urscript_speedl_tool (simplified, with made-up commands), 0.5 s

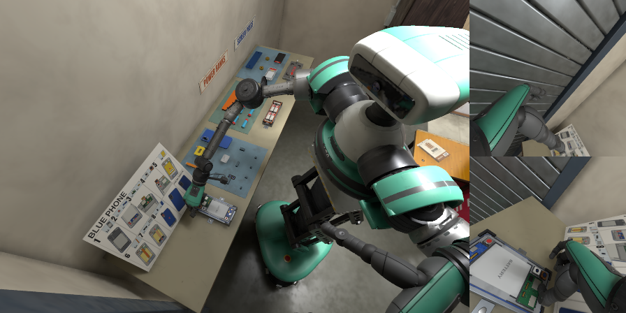R -176 965 366, -3 100 -6, -42 -7 -90, 37, tips 14 12 116, 15 84 117, 6 43 74, -10 41 65, -21 39 59. L 96 314 36, -82 40 42, 47 3 88, 96, tips 15 12 123, 21 -106 124, 4 -106 125, -13 -107 122, -28 -104 102. Base. Camera 1000, -2 83 55, 100 2 0

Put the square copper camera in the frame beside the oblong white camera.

right: speedl(in_tool([0.000, -0.002, -0.040, 0.00, 0.00, 0.00]), a=5)
right: rq_move(119)
right: set_thumb([0.003, 0.007, -0.003])
right: set_index([0.000, 0.000, 0.000])
right: set_middle([0.000, 0.000, 0.000])
right: set_ring([0.000, 0.000, 0.000])
right: set_little([0.000, 0.000, 0.000])
left: speedl(in_tool([0.000, 0.000, 0.000, 0.00, 0.00, 0.00]), a=5)
left: rq_move(0)
left: set_thumb([0.000, 0.000, 0.000])
left: set_index([0.000, 0.000, 0.000])
left: set_middle([0.000, 0.000, 0.000])
left: set_ring([0.000, 0.000, 0.000])
left: set_little([0.000, 0.000, 0.000])
set_base([0.000, 0.000, -0.002])
